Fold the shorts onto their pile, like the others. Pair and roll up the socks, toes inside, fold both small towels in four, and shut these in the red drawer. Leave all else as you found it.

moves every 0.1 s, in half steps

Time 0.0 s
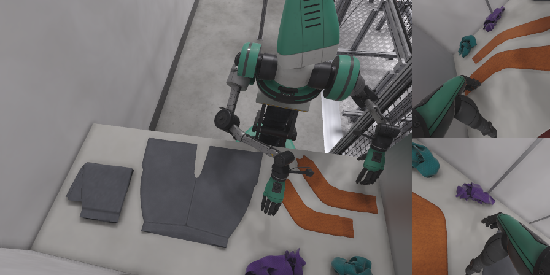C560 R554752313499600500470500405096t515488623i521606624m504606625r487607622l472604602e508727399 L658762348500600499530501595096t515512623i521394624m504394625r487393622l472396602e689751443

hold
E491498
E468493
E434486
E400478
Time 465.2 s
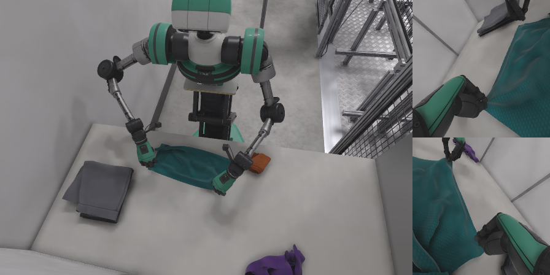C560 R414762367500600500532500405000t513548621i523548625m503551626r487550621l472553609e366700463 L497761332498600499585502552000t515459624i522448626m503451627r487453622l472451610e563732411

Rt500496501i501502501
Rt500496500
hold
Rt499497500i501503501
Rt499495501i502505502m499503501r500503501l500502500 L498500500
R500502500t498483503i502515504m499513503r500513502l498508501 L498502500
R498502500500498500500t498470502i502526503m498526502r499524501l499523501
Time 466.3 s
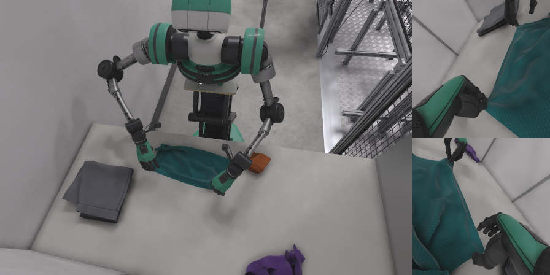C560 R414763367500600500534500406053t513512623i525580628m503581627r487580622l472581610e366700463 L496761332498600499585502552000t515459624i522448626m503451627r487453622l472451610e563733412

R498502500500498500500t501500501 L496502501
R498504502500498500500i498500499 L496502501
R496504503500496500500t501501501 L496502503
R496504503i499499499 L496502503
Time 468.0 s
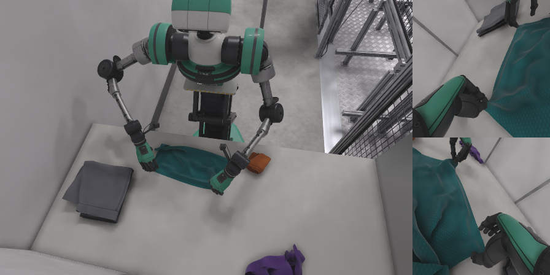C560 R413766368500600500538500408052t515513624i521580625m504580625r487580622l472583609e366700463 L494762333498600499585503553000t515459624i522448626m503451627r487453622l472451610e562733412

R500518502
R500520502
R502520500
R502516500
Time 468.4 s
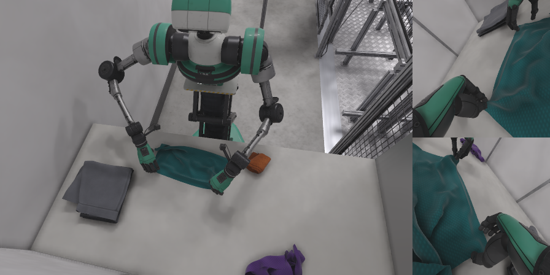C560 R413770368500600500538500408052t515513624i521580625m504580625r487580622l472583609e367701463 L494762333498600499585503553000t515459624i522448626m503451627r487453622l472451610e562733412

R500512500
R498506500
hold
R500500500
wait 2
R500500500
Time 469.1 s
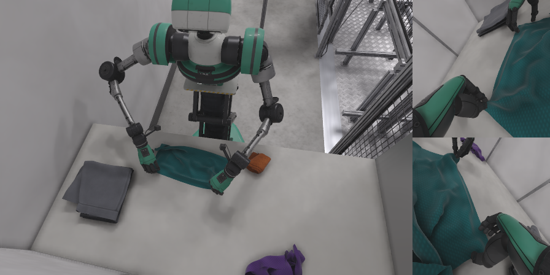C560 R413771368500600500538500408052t515513624i521580625m504580625r487580622l472583609e367702463 L494762333498600499585503553000t515459624i522448626m503451627r487453622l472451610e562733412

R500504500
R500506500
R500508502
R500508502
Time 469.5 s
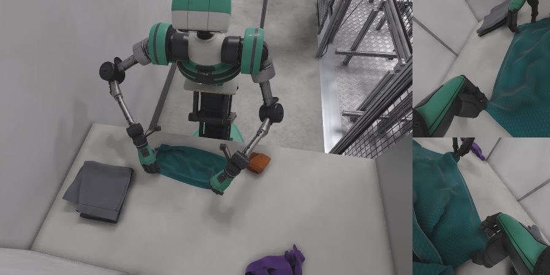C560 R413773368500600500538500408052t515513624i521580625m504580625r487580622l472583609e367702463 L494762333498600499585503553000t515459624i522448626m503451627r487453622l472451610e562733412

R500508500
R502508500
R500508500
R500510500m501500501
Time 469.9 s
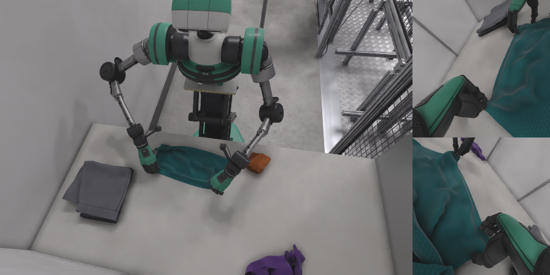C560 R413773368500600500538500408052t514513624i521580625m504580625r487580622l472583609e367703463 L494762333498600499585503553000t515459624i522448626m503451627r487453622l472451610e562733412

R500508500t501500501
Ri499501500m501501501
hold
Rt501501500
hold
Rm500502501
R500500500t501502500i501500500
R500502502m499502501
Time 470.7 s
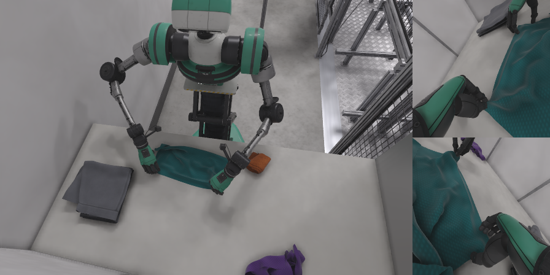C560 R413773368500600500538500408052t515513624i521581625m504580625r487580622l472583609e367703462 L494762333498600499585503553000t515459624i522448626m503451627r487453622l472451610e562733412

R500502502
R503498504t499500500
R505494505
R507496505m500501500
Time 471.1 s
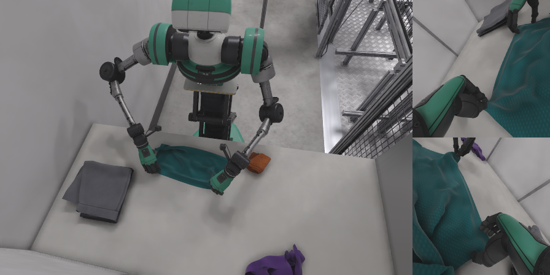C560 R414773368500600500538500408052t515514625i521580625m504581626r487580622l472583609e367703463 L494762333498600499585503553000t515459624i522448626m503451627r487453622l472451610e562733412

R507500505t500499500m500500499
R507502503500498500500m500499499
hold
R502500500
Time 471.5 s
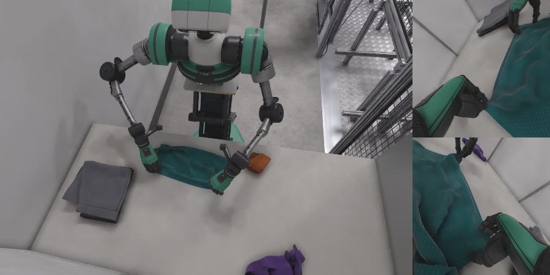C560 R415773369500600500539500408052t515513625i521580625m504581625r487580622l472583609e367703463 L494762333498600499585503553000t515459624i522448626m503451627r487453622l472451610e562733412

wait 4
R500504500
R500506500
R500508502
R500510502
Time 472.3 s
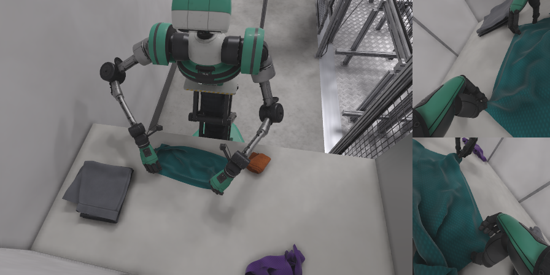C560 R415773369500600500539500408052t515513624i521580625m504580625r487580622l472583609e367703463 L494762333498600499585503553000t515459624i522448626m503451627r487453622l472451610e562733412

Rm501500500
hold
R498508502t501501500
hold
Rm500501501
Ri499500500
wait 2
Rt501502500i500498500m500499500r500498500l500498500
Rt500505500i501495500m500495500r500495500l500495500
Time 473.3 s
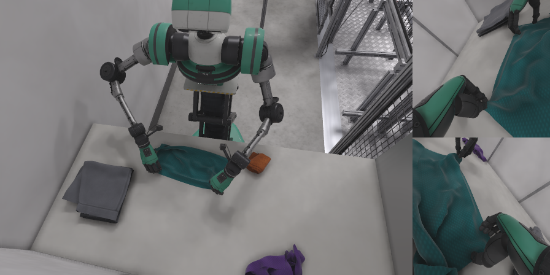C560 R415773369500600500539500408052t515513624i521580625m504580625r487579622l472582609e367703463 L494762333498600499585503553000t515459624i522448626m503451627r487453622l472451610e562733412

Rr500495500l500495500
Ri500495500m500495500r500495500l500495500
Rt500505500i500495500m500495500r500495500l500495500
Ri500495500r500495500l500495500
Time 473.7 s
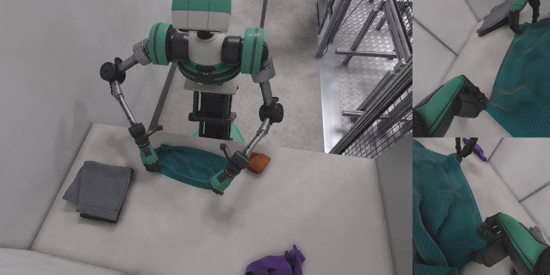C560 R415773369500600500539500408043t514516624i521573625m504573625r487573622l472575609e367703463 L494762333498600499585503553000t515459624i522448626m503451627r487453622l472451610e562733412

Rt501505500i500495500m500496500r500495500l500495500
Rt501505500i500495500m500496500r500495500l500495500
Rt501505500i500495500m500496500r500495500l500495500
Rt500506500i500495500m500496500r500495500l500495500
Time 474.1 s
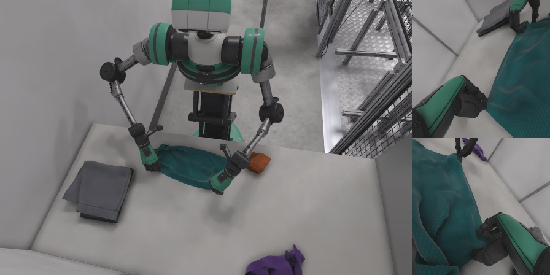C560 R415773369500600500539500408035t515518624i521568625m504569625r487566622l472569609e367703463 L494762333498600499585503553000t515459624i522448626m503451627r487453622l472451610e562733412

Rt500506500i500495500m500496500r500495500l500495500
R500508500t500506500i500495500m500496500r500495500l500495500
Rt500506500i500495500m500496500r500495500l500495500
Rt501507500i500495500m500496500r500495500l500495500
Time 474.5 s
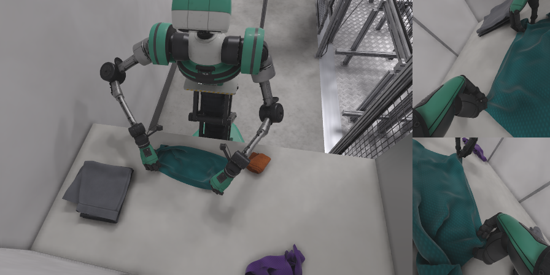C560 R415773369500600500539500408025t514523625i521562626m504564625r487560622l472562609e368703463 L494762333498600499585503553000t515459624i522448626m503451627r487453622l472451610e562733412

Rt501507500i500494500m500496501r500494500l500495500
Rt501507500i500494500m500496501r500494500l501495500
R498508502t500507500i500494500m500495500r500494500l501495500
Rt500507500i500494500m500494500r500494500l500495500
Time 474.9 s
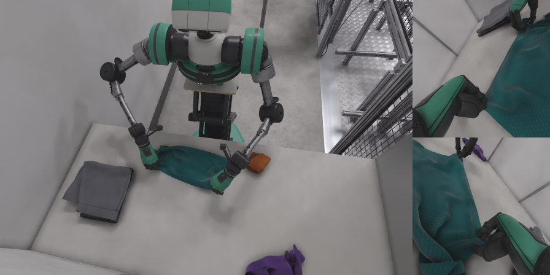C560 R415773369500600500539500408012t515529625i521556626m505558625r487553622l473556609e367703463 L494762333498600499585503553000t515459624i522448626m503451627r487453622l472451610e562733412

Rt500507500i500493500m499495500r500494500l500495500
Rt500508500i500493499m499495500r500495500l500495500
Rt500508499i500493498m500494499l500495500
R500508500t500508499m500494499
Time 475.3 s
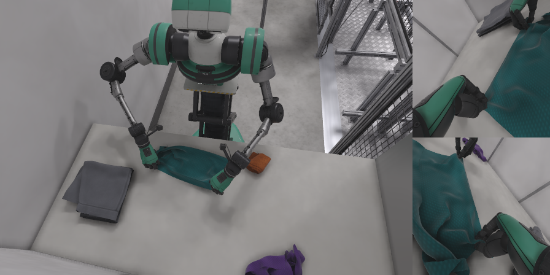C560 R415773369500600500539500408001t515535625i522550625m504552626r487547622l472550609e367703463 L494762333498600499585503553000t515459624i522448626m503451627r487453622l472451610e562733412

Rt500503499m500494500
Rt502515496i498492497m500497499
R498508500t504530488i497484493m501494496
Rt506542478i497478488m501491493
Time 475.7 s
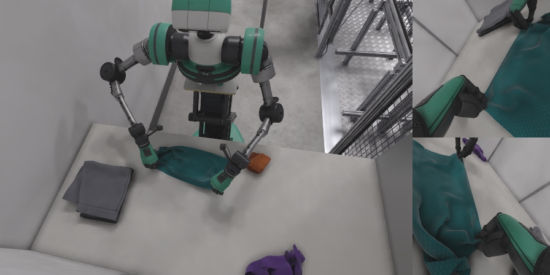C560 R415773369500600500539500408000t514537625i522549625m504549625r487547622l472549609e367703463 L494762333498600499585503553000t515459624i522448626m503451627r487453622l472451610e562733412

Rt506541478i497477488
Rt506540478m502491495
hold
hold
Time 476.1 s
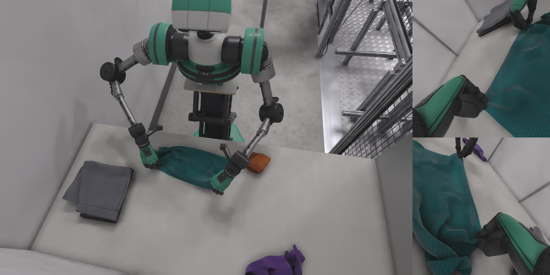C560 R415773369500600500539500408000t514539624i521550626m504549625r487547622l472549609e367703463 L494762333498600499585503553000t515459624i522448626m503451627r487453622l472451610e562733412

hold
R498508502
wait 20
R500498500
R498494500
R498486498
